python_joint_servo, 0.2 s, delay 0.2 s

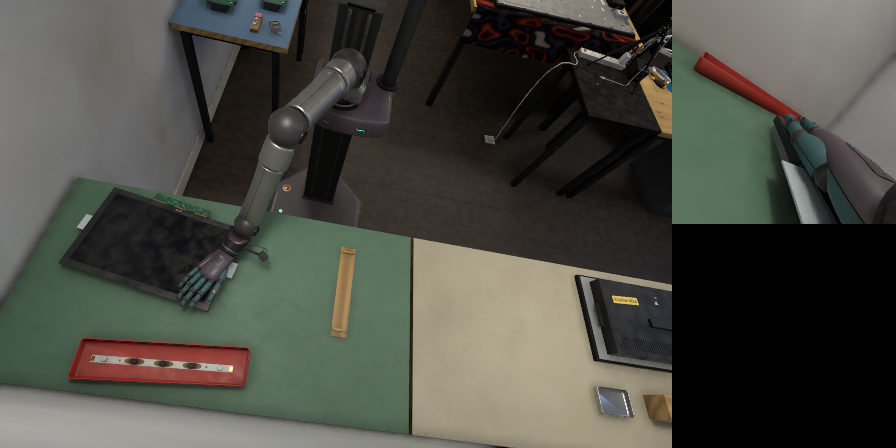R joints 20 84 -5 68 3 -39 5, 723 -273 824, 47 -20 -86, 78 -38 51, 29, tips 54 104 74, 27 143 97, 5 153 102, -17 145 97, -40 123 85. Torso joints 797. Base. Camera 996 -12 1922, -48 7 -87, -15 97 16
arm.servo_j([0.351, 1.461, -0.086, 1.186, 0.053, -0.677, 0.086])
arm.gripper.move(0.029)
arm.move_thumb(0.054, 0.104, 0.074)
arm.move_index(0.027, 0.143, 0.097)
arm.move_middle(0.005, 0.153, 0.102)
arm.move_ring(-0.017, 0.145, 0.097)
arm.move_little(-0.040, 0.123, 0.085)
torso.move(0.797)
base.move(0.000, 0.000, 0.000)

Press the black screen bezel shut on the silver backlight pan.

arm.servo_j([0.355, 1.385, -0.084, 1.297, 0.041, -0.809, 0.105])
arm.move_thumb(0.056, 0.104, 0.074)
arm.move_little(-0.040, 0.122, 0.086)
